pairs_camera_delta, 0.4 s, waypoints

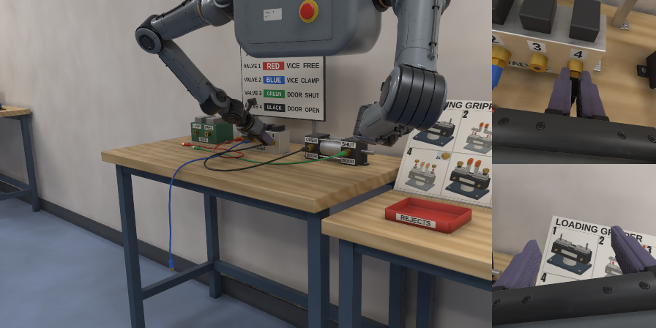R 453 -156 1352, 59 -36 72, 69 -24 -69, 94. L 77 -87 1835, 59 44 68, 71 13 -70, 14. Base. Camera 1230, -4 -97 -22

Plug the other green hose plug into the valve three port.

R: position x=-1 y=+0 z=+0 | L: position x=-2 y=-1 z=-2 rotation rx=+0.1 ry=+0.1 rz=-0.1 grip=+20 | base forward=+0 left=+0 turn_left=+0.0
